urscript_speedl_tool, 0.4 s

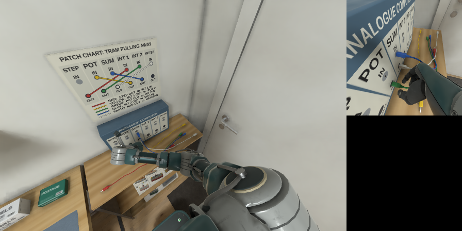R -255 672 371, -49 81 32, 79 25 56, 9, tips 15 29 124, 15 64 125, 7 43 72, -10 40 65, -21 39 58. Base. Camera 735, 0 71 70, 100 0 0

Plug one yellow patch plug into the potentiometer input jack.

speedl(in_tool([0.013, -0.001, -0.067, 0.16, -0.05, -0.30]), a=5)
rq_move(232)
set_thumb([-0.001, 0.004, 0.002])
set_index([0.000, 0.000, 0.000])
set_middle([0.000, 0.000, 0.004])
set_ring([0.000, 0.000, 0.000])
set_little([-0.001, 0.000, 0.003])
set_base([-0.001, 0.000, -0.004])
